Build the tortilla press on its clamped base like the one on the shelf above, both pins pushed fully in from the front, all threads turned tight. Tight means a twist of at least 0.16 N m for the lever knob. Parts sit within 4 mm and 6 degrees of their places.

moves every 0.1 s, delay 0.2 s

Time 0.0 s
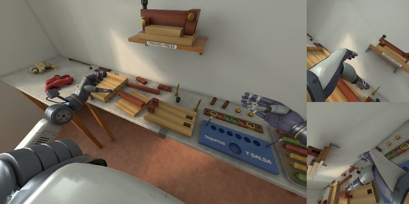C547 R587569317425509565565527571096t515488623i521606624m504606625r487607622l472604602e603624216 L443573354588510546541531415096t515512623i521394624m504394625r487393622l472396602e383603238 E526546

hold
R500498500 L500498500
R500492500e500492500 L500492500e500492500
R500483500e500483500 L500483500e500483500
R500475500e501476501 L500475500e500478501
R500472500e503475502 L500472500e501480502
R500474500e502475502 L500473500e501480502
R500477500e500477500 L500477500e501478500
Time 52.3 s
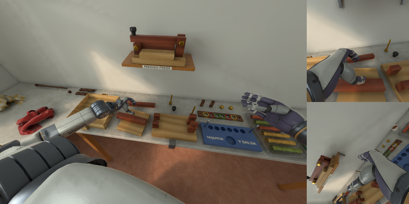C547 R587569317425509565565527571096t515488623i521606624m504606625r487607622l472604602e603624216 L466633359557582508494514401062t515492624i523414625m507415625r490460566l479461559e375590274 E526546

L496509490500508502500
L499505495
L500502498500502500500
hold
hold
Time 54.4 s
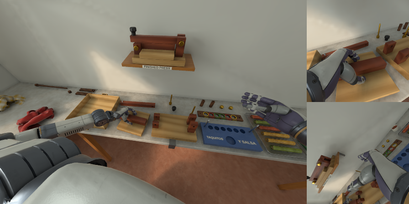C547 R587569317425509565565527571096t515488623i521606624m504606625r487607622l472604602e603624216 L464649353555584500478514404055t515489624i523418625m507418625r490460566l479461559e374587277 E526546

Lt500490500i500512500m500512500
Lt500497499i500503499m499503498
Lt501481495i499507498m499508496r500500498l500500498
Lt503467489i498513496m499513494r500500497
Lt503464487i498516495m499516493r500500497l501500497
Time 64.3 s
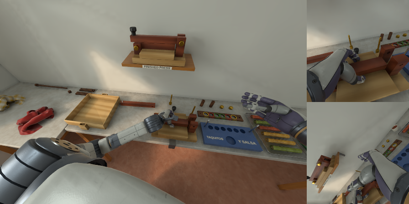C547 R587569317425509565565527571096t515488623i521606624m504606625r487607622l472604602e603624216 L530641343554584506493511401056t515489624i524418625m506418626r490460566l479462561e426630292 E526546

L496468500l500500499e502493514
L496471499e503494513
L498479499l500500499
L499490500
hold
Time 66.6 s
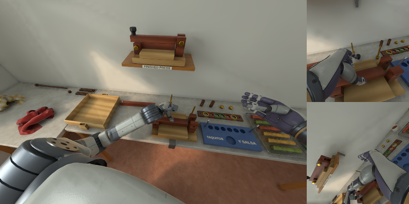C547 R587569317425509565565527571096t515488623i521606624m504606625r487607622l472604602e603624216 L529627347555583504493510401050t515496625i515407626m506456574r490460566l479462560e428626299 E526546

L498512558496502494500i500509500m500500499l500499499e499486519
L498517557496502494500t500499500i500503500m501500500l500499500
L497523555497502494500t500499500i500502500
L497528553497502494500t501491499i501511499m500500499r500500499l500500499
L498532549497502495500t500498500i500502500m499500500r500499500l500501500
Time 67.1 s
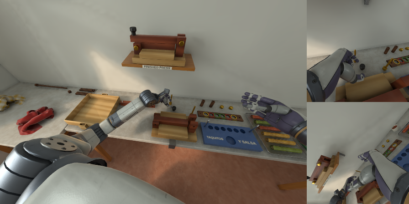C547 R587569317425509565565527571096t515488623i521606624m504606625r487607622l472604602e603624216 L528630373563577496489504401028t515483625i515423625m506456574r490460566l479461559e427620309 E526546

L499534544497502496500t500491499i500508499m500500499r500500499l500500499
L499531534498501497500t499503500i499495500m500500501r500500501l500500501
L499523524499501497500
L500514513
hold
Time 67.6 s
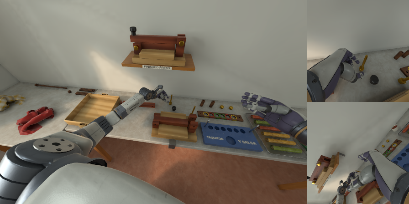C547 R587569317425509565565527571096t515488623i521606624m504606625r487607622l472604602e603624216 L527645397570571490486500401021t515478624i515428625m506456574r490460566l478461560e435615316 E526546

hold
hold
hold
hold
L503504499
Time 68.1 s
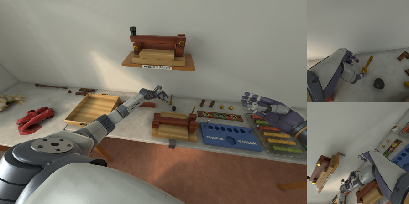C547 R587569317425509565565527571096t515488623i521606624m504606625r487607622l472604602e603624216 L527648399570570490485500401026t515481624i515424625m506456574r490460566l478461560e436615317 E526546

L507509499
L511515498
L513517498
L512516498
L510513498
L508510498
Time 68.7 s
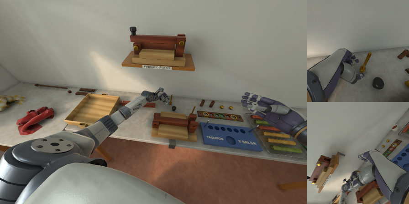C547 R587569317425509565565527571096t515488623i521606624m504606625r487607622l472604602e603624216 L531653399570570489485500401026t515481624i515424625m506456574r490460566l478461560e440616316 E526546

L506508499
L503505500
hold
hold
Lt500494500i500505500
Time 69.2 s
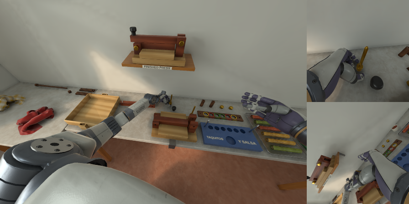C547 R587569317425509565565527571096t515488623i521606624m504606625r487607622l472604602e603624216 L535658398570570489485500401026t515481624i515424625m506456574r490460566l478461560e444618316 E526546

Lt500488500i500511500
Lt500488500
Lt500489500i501511500
Lt500499500i500501500l501500499
Lt500495498i501506498m500500498r500500498l501500498
Lt501489496i502512496m500500497r500500497l501500497
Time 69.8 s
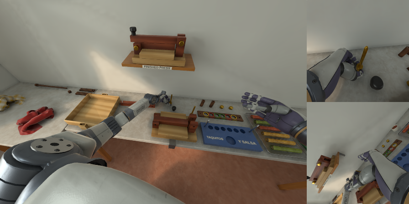C547 R587569317425509565565527571096t515488623i521606624m504606625r487607622l472604602e603624216 L535658398570570489485500401009t516470625i515435626m506456574r490460566l478461560e444618316 E526546

Lt500493498i501507498m500500497r500500497
Lt500492498i501508498m500500497r500500497l501500497
Lm500500497r500500497
Lm500500497r500500497l500500498
Lm500500497r500500497l500500498
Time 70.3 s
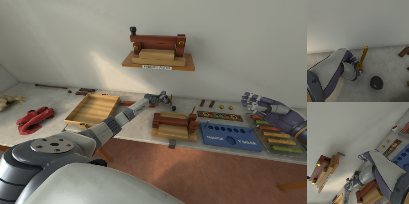C547 R587569317425509565565527571096t515488623i521606624m504606625r487607622l472604602e603624216 L535658398570570489485500401009t516470624i516436625m506456570r490460562l479461556e444618316 E526546

hold
Lm500500497r500499497l500499498
L500496500
L500490500m500500497l500499498
L500480499
L499469496499499500500t502492498m500499498r499499499l500499499
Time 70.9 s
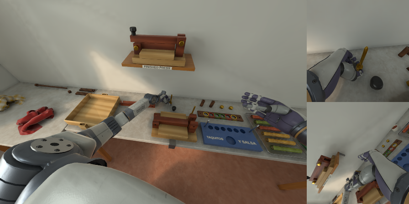C547 R587569317425509565565527571096t515488623i521606624m504606625r487607622l472604602e603624216 L535656398570570489485500401009t515470624i516436625m506456564r490459557l479460552e443617316 E526546

L497461490497499501500t502491498i501509498
L493459480494499502500t502488497i501511497r500498499
L490463470492498504500t501486496i501513496l500499500e478496499
L488468461490497505500t501485495i502515495e476497497
L487471455488497505500t502483494i503517494
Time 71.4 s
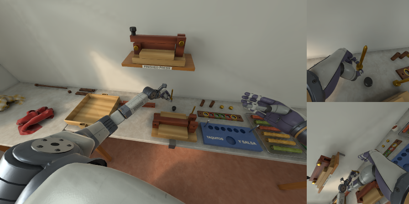C547 R587569317425509565565527571096t515488623i521606624m504606625r487607622l472604602e603624216 L532639391568572486488493401009t516469624i515436625m506455562r490458556l478458551e436616316 E526546

L487472453487497505500t502481493i503519493
L486473452487497505500
L486475453487497505500
L485477452485497506500
L485479452484497507500
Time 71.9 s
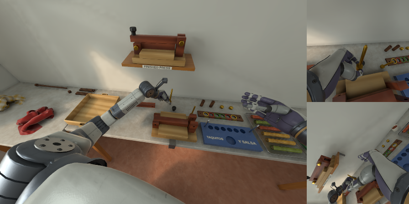C547 R587569317425509565565527571096t515488623i521606624m504606625r487607622l472604602e603624216 L525625368564573476496472404008t516468624i515436625m506455562r490457556l478458551e427615315 E526546

L485483452482497507500
L484488453482496507500e496495503
L484492456481496508500e497496503
L484494459482496508500e493491505
L485496460481496508500e488485508
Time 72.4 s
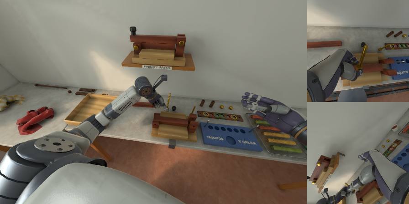C547 R587569317425509565565527571096t515488623i521606624m504606625r487607622l472604602e603624216 L517618344557572460508447416008t516468624i515436625m506455562r490457556l478458551e425613315 E526546

L485498461481496508500e483480510
L485501462481496508500e482479510
L486502464482496507500e481478508
L486505466481496507500e480478506
L486508469481495507500t500482494i503520493e482482503
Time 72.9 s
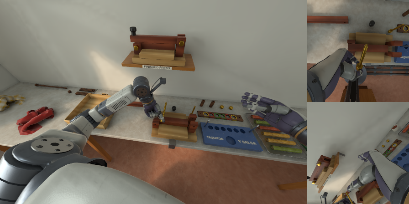C547 R587569317425509565565527571096t515488623i521606624m504606625r487607622l472604602e603624216 L510617324552564444522426436008t516468624i515436625m506455562r490457556l478458551e417604319 E526546

L486513473481495508500e486492498
L487518476482495508500
L488524480481496507500
L489530484482496507500
L489532489483495507500
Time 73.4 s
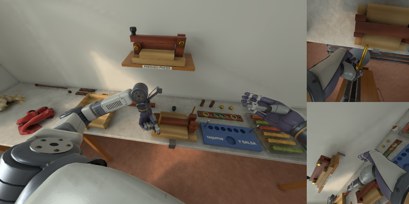C547 R587569317425509565565527571096t515488623i521606624m504606625r487607622l472604602e603624216 L503624311550551430537414464008t516468624i515436625m506455562r490457556l478458551e410601317 E526546

L490534491483495507500
L492532496486496506500
L495529501489498505500
L498522507494498503500
L500515510
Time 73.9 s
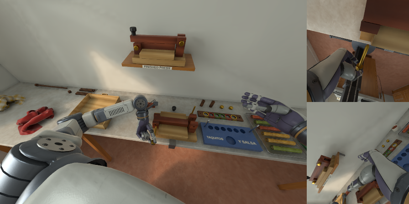C547 R587569317425509565565527571096t515488623i521606624m504606625r487607622l472604602e603624216 L499638307551538423547413489008t516468624i515436625m506455562r490457556l478458551e409605313 E526546

L500509509
L500504505500500500500
hold
hold
L500499500503500500500
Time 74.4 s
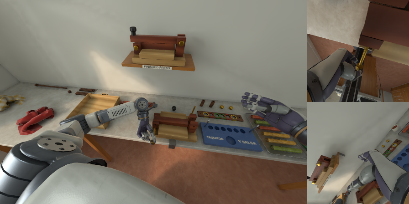C547 R587569317425509565565527571096t515488623i521606624m504606625r487607622l472604602e603624216 L498643310551535422549413493008t516468624i515436625m506455562r490457556l478458551e410607312 E526546

L500498501504500500500
L500498501505499499500
L500498501505499499500
hold
hold
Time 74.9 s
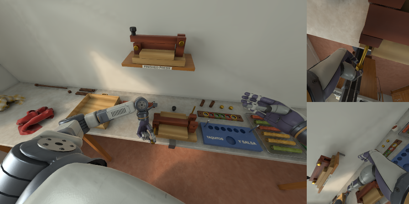C547 R587569317425509565565527571096t515488623i521606624m504606625r487607622l472604602e603624216 L499643311552539424548413488008t516468624i515436625m506455562r490457556l478458551e409606312 E526546

hold
L500499501501500500500
L500499503
L501499506
L501500508
L501500508
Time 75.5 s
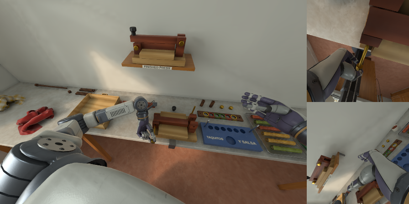C547 R587569317425509565565527571096t515488623i521606624m504606625r487607622l472604602e603624216 L499643312552541425548413487008t516468624i515436625m506455562r490457556l478458551e409606313 E526546

L501499506
L501499503t499482494
hold
L500500500
hold
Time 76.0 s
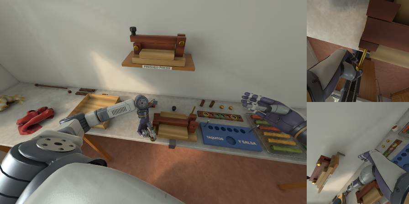C547 R587569317425509565565527571096t515488623i521606624m504606625r487607622l472604602e603624216 L499643314552541425548413487008t516468624i515436625m506455562r490457556l478458551e410606313 E526546

hold
L501500505501499500500
L501501510
L502501512
L501500511
L501500509
